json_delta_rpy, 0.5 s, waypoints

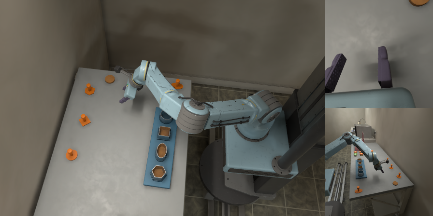R 667 -79 84, 53 -5 -84, -6 -100 2, 59. Base. Camera 498 733 1276, -1 -52 -85, -99 -8 6

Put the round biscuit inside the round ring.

{"arm": {"position": {"x": 80.9, "y": -137.3, "z": -18.6}, "rotation": {"roll": 0.1, "pitch": 1.0, "yaw": -0.7}}}
